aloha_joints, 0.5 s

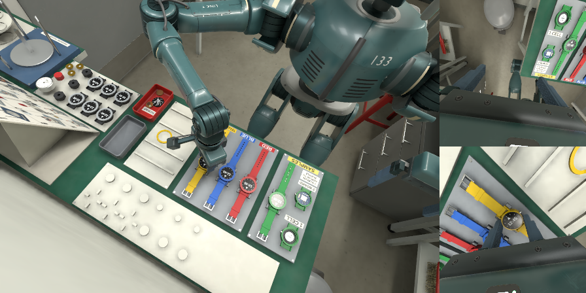R joints 95 47 -98 108 -88 85 -87, 438 -192 24, 0 -1 -100, -54 -84 1, 45. L joints 107 60 -79 123 -68 106 -113, 343 232 179, 0 0 -100, 0 -100 0, 110. Torso joints 297. Base. Camera 676 -67 622, -44 -17 -88, -51 85 9
[1.863, 1.046, -1.379, 2.145, -1.193, 1.855, -1.973, 1.00, 1.653, 0.818, -1.705, 1.886, -1.541, 1.492, -1.510, 0.41, 0.297, 0.000, 0.000, 0.000]

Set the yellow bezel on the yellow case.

[1.864, 1.045, -1.379, 2.145, -1.192, 1.856, -1.972, 1.00, 1.692, 0.852, -1.677, 1.893, -1.500, 1.540, -1.537, 0.50, 0.297, 0.000, 0.000, 0.000]
